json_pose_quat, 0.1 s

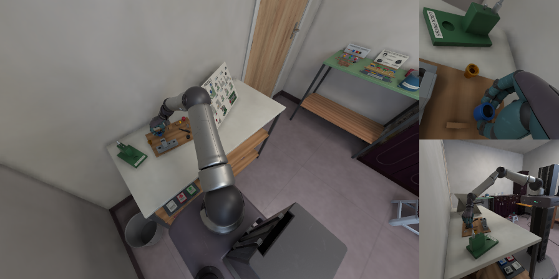R 688 -50 39, 0 0 -100, 50 86 0, 21, tips 15 28 124, 24 65 125, 6 63 125, -10 40 59, -21 40 54. Base. Camera 0 105 805, 46 -39 -80, -65 -76 0
{"arm": {"position": [0.688, -0.050, 0.039], "rotation": [0.000, -0.260, -0.966, 0.000], "gripper": 0.021, "thumb": [0.015, 0.028, 0.124], "index": [0.024, 0.065, 0.125], "middle": [0.006, 0.063, 0.125], "ring": [-0.010, 0.040, 0.059], "little": [-0.021, 0.040, 0.054]}, "base": [0.000, 0.000, 0.000]}

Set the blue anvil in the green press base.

{"arm": {"position": [0.688, -0.051, 0.049], "gripper": 0.006, "thumb": [0.016, 0.033, 0.123], "index": [0.023, 0.061, 0.124], "middle": [0.006, 0.062, 0.125], "ring": [-0.010, 0.041, 0.058], "little": [-0.021, 0.041, 0.052]}}
